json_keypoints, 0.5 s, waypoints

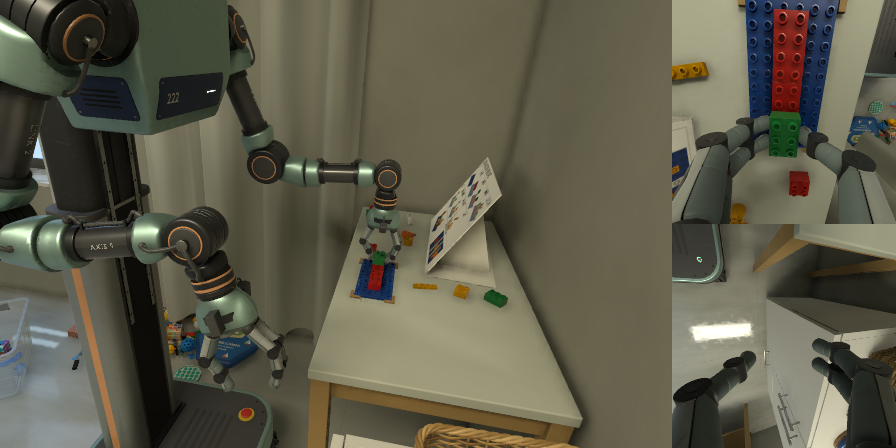R 333 -279 105, 34 -9 -93, 94 10 33, 62, tips 0 -40 146, 12 39 147, -12 39 147. L 489 286 48, 0 0 -100, -100 0 0, 25, tips 0 22 145, 12 -21 146, -12 -21 146. Base. Camera 517 -717 569, -14 91 -40, 98 18 6
{"right": {"points": [291.4, -268.5, 217.1, 294.3, -283.3, 91.2, 370.9, -275.3, 118.6], "thumb": [0.0, -39.9, 145.7], "index": [11.5, 38.9, 146.8], "middle": [-11.5, 38.9, 146.8]}, "left": {"points": [488.5, 285.9, 167.9, 466.4, 285.8, 47.8, 511.7, 285.8, 48.0], "thumb": [0.0, 21.6, 144.9], "index": [11.5, -20.7, 146.4], "middle": [-11.5, -20.9, 146.4]}, "base": [0.0, 0.0, 0.000]}

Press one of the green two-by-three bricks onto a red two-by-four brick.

{"right": {"points": [291.2, -268.3, 217.3, 294.1, -283.2, 91.4, 370.7, -275.2, 118.8], "thumb": [0.0, -40.0, 145.8], "index": [11.5, 39.3, 146.9], "middle": [-11.5, 39.3, 146.9]}, "left": {"points": [487.8, 285.6, 153.1, 473.0, 285.6, 33.1, 503.2, 285.6, 33.1], "thumb": [0.0, -3.4, 133.9], "index": [11.5, -1.4, 139.2], "middle": [-11.5, -1.5, 139.0]}}
